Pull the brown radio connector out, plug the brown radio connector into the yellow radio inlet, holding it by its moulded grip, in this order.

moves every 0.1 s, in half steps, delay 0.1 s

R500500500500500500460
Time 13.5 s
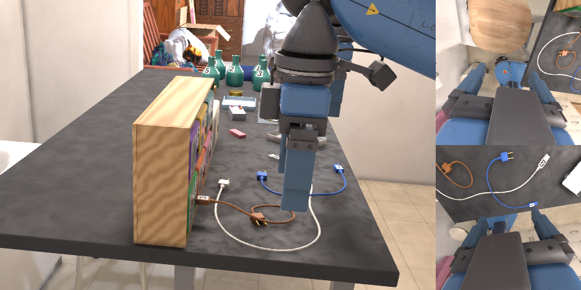C520 R555557478500600500510500600094e630523469 L521557381500600500510500600094e598517367

R488506486501500507460
R469516464501500517460
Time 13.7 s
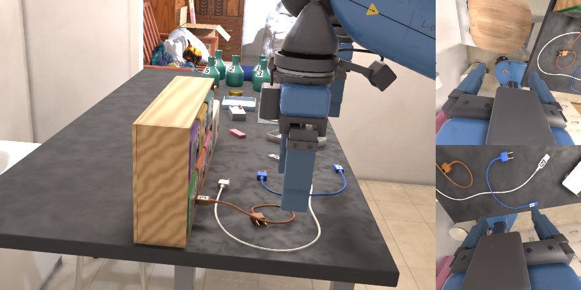C520 R554557477499600500510500600094e630523469 L521557381500600500510500600094e598517367

R453524442501500523500
R444530432502500524500
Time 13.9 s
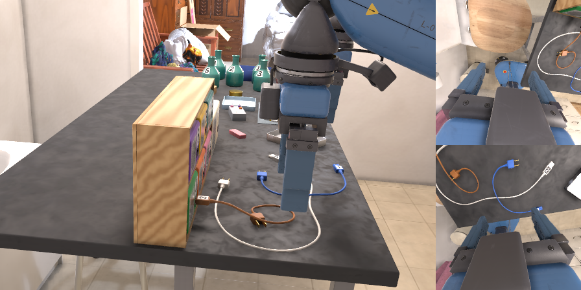C520 R550559472492600501510500600089e631523468 L521557381500600500510500600094e598517367

R442534429502500524460
R437534430501500526473
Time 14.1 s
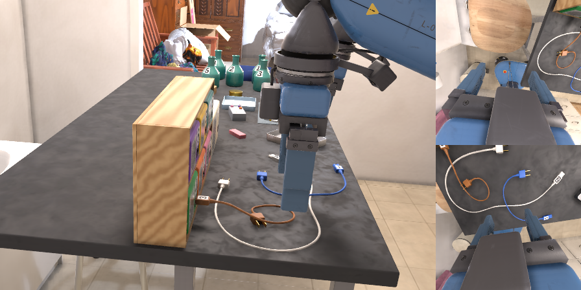C520 R542564462481598502510499600053e631523467 L521557381500600500510500600094e598517367

R436534431501500526500
R434534435502500527500
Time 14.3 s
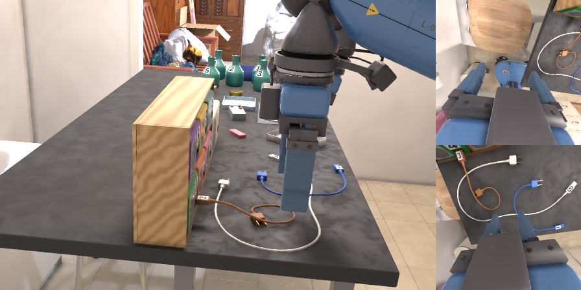C520 R536567457474597503510500599040e630523466 L521557381500600500510500600094e598517367

R431536438502500527500
R429540442501498526500
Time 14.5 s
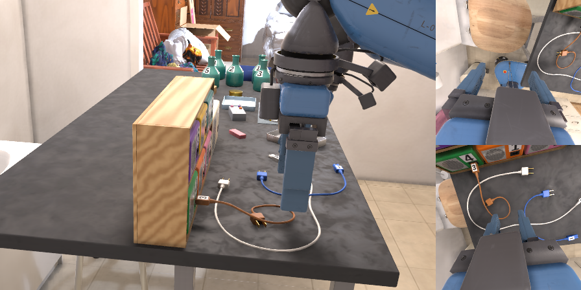C520 R529571450465594504510500599040e628523465 L521557381500600500510500600094e598517367

R425542449501498526500
R423544456501500526500
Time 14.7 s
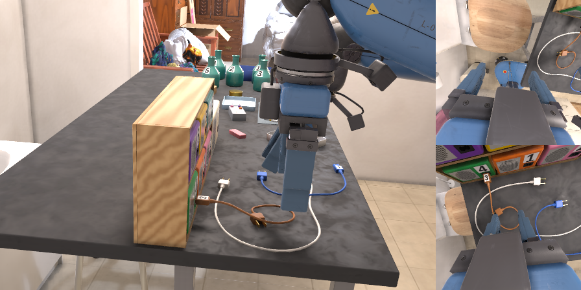C520 R521576443457590504510500600040e625522463 L521557381500600500510500600094e598517367

R422546464501500526500
R421546475502500527500
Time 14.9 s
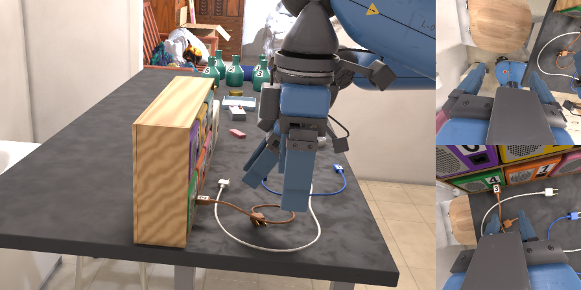C520 R512581439448585505510500600040e620520460 L521557381500600500510500600094e598517367

R432542485501500520500
R444536493
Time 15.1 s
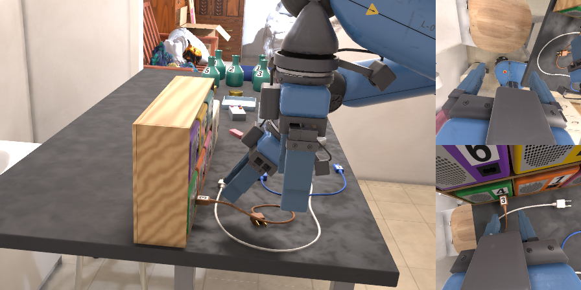C520 R504587436441580506510500599040e613518458 L521557381500600500510500600094e598517367

R459526498
R473516502
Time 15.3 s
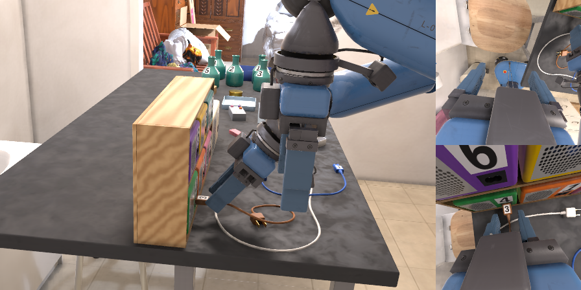C520 R497591436439579506510500599040e603514455 L521557381500600500510500600094e598517367

R486508502
R496502501
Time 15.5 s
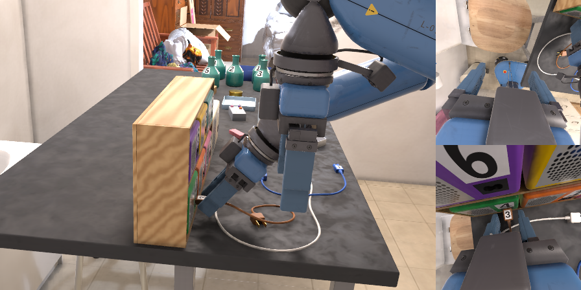C520 R495592436439579506510500599040e601513455 L521557381500600500510500600094e598517367

hold
hold
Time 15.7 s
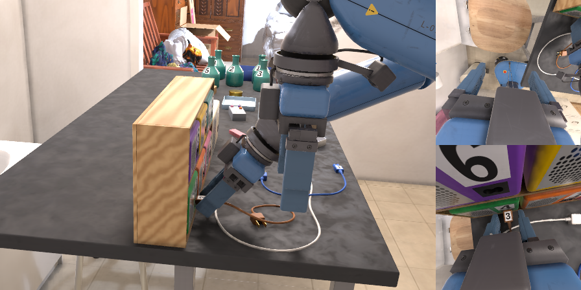C520 R495592436439579506510500599040e600512454 L521557381500600500510500600094e598517367

R500498500500500500460
hold
R500500500
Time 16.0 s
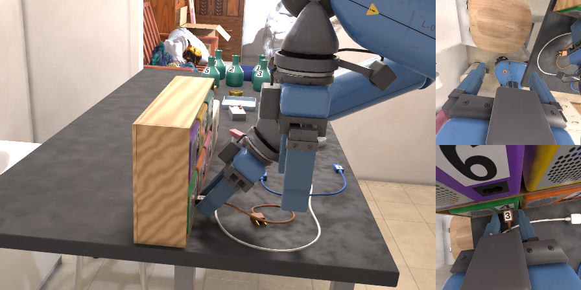C520 R495592436439579506510500599040e600512454 L521557381500600500510500600094e598517367

hold
hold
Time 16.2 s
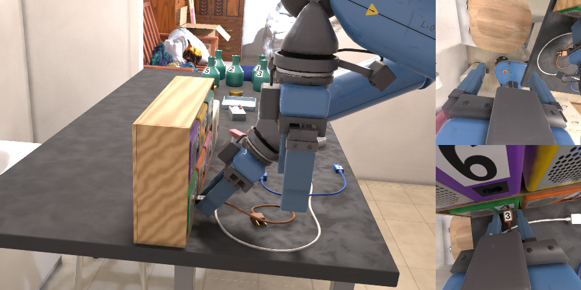C520 R495592436439579506510500599028e600512454 L521557381500600500510500600094e598517367

hold
hold
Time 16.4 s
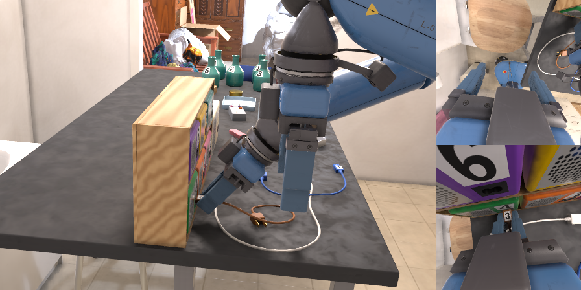C520 R495592436439579506510500599017e600512454 L521557381500600500510500600094e598517367

hold
R509498498
R517498499
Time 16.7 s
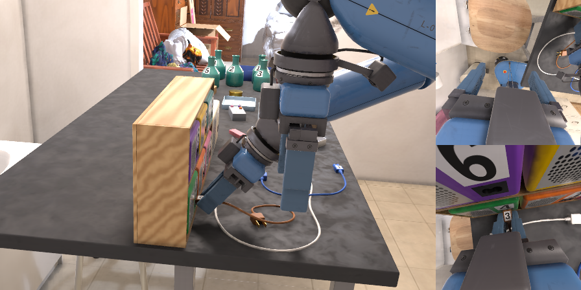C520 R495592436439579506510500599017e600512454 L521557381500600500510500600094e598517367

R527498498
R537498494
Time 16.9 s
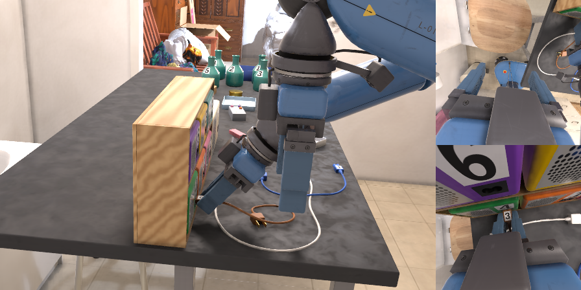C520 R495592436439579506510500599017e602513455 L521557381500600500510500600094e598517367

R546498495
R548496498
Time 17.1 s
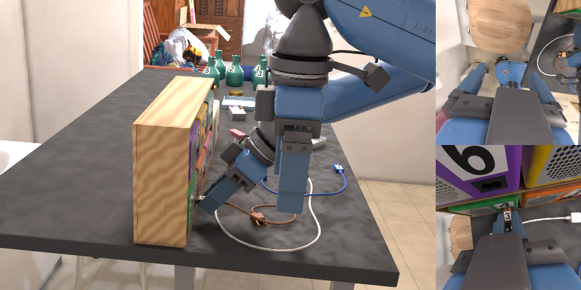C520 R497592436439579506510500599017e604514455 L520558381501600500510500600094e598517367

R536486509
R528480521
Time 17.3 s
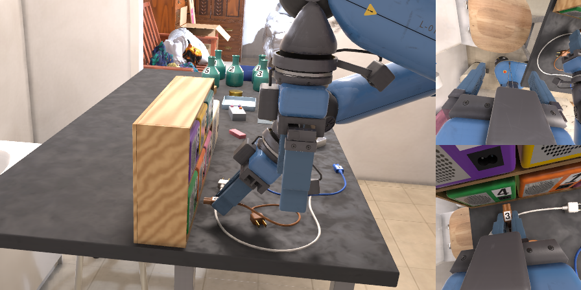C520 R503592436439579506510500599017e609517456 L522557381500600500510500600094e598517367

R519472541500500500500 L496502501
R515460558
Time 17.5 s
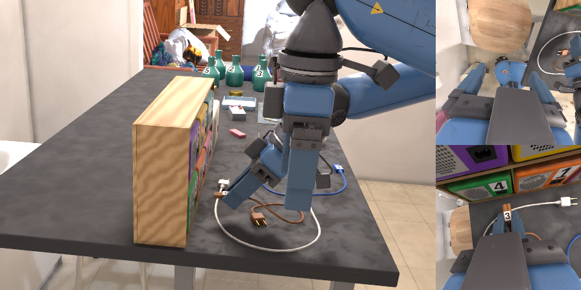C520 R507589438439579506510500600017e614519458 L522557381500600500510500600094e598517367

R511450565
R508444567
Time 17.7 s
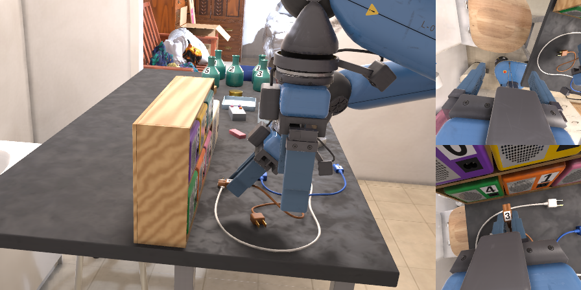C520 R508585444439579505510501600017e619520461 L521557381500600500510500600094e598517367

R499446567
R491450563
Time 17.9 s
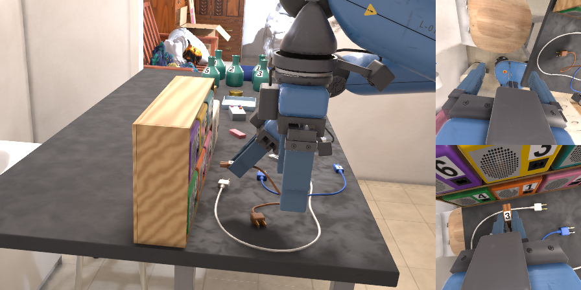C520 R509577453439579505510501600017e623522464 L521557381500600500510500600094e598517367

R482462552
R474474538
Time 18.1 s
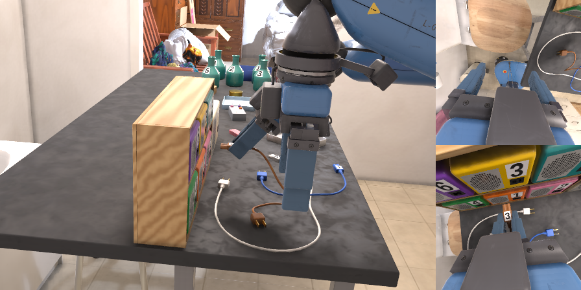C520 R508573459439579505509501600017e623522465 L522557381500600500510500600094e598517367

R475484524
R482492510
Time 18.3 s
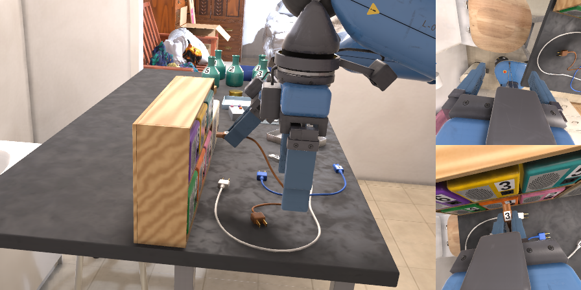C520 R505570463439579505510500600017e621521466 L521557381500600500510500600094e598517367

hold
R499498498
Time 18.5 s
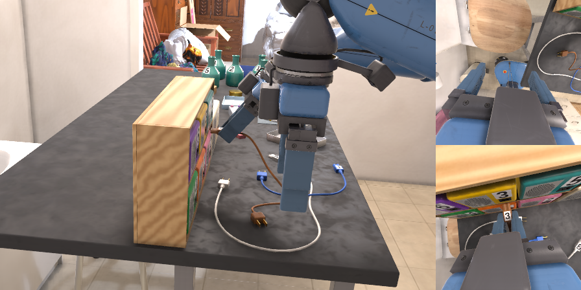C520 R503569464439579506510500600017e619521466 L521557381500600500510500600094e598517367

R500498500
hold
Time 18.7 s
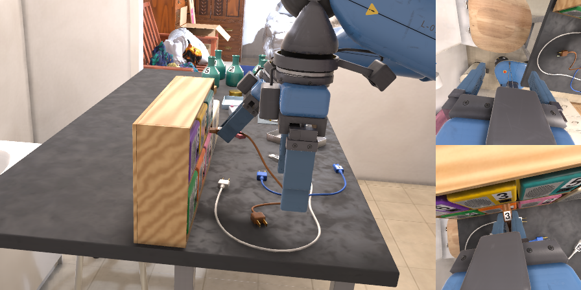C520 R503569464439579506510500600017e619520466 L521557381500600500510500600094e598517367

R498500501
R494500500
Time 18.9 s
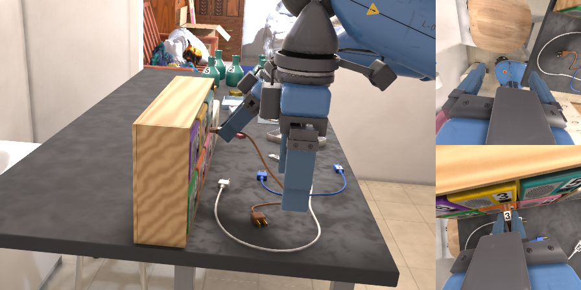C520 R503569465439579506510500600017e618520466 L521557381500600500510500600094e598517367

R489500499
R487500500
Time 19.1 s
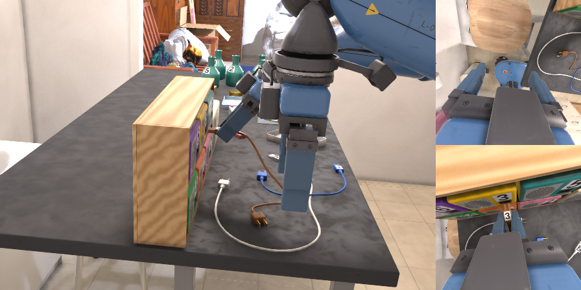C520 R502569465439579506510500600017e618520466 L521557381500600500510500600094e598517367

R490500501
R493500501
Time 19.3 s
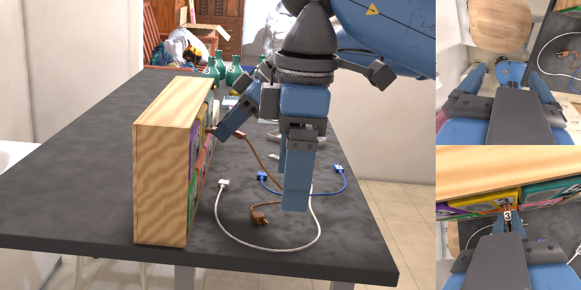C520 R500569465439579506510500600017e616520466 L521557381500600500510500600094e598517367

R496500501
hold
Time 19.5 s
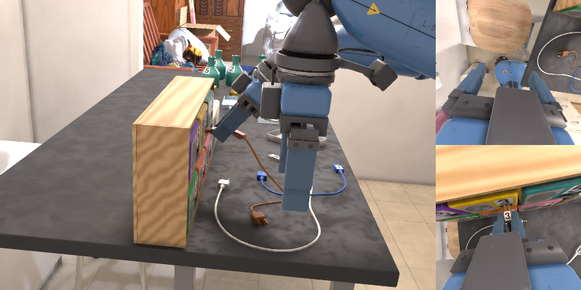C520 R500569465439579506510500600017e616520466 L522557381500600500510500600094e598517367

hold
R489500502
R479500503
